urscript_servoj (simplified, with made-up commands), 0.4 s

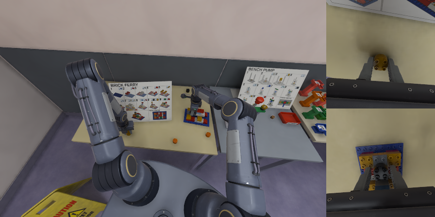R joints -14 82 10 47 -34 61 -64, 615 15 70, 1 0 -100, 99 15 1, 41. L joints 30 46 -14 117 -43 7 30, 315 394 20, 0 0 -100, 46 -89 0, 30. Torso joints 584. Base. Camera 43 28 828, 55 21 -81, 35 -94 0
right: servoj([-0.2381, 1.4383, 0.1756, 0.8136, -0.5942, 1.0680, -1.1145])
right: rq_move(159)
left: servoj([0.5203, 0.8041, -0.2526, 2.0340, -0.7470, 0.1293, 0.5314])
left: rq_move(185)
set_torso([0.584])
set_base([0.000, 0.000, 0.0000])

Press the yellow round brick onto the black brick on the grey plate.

right: servoj([-0.2499, 1.3393, 0.1762, 0.8859, -0.5772, 1.1016, -1.0765])
left: servoj([0.3893, 0.7487, -0.2770, 2.0682, -0.6685, 0.1777, 0.6413])
left: rq_move(207)
set_base([0.000, 0.000, -0.0003])
